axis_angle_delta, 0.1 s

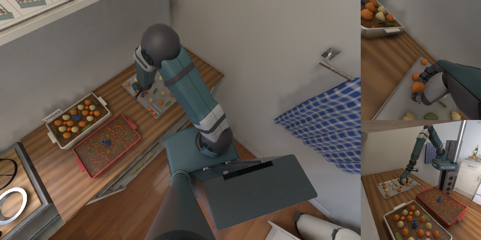R 528 309 66, 0 2 -100, 86 50 1, 29, tips 15 24 124, 21 68 125, 4 68 125. Base. Camera -6 159 790, 35 -9 -93, -25 -97 0

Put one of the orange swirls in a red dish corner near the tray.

position: -0.7 0.3 2.7; rotation: 0.03 -0.06 1.00 1.0; gripper: 1.3; thumb: 0.1 1.1 -0.2; index: 0.0 -0.6 -0.2; middle: 0.0 -0.5 -0.2
base: 0.0 0.0 0.0
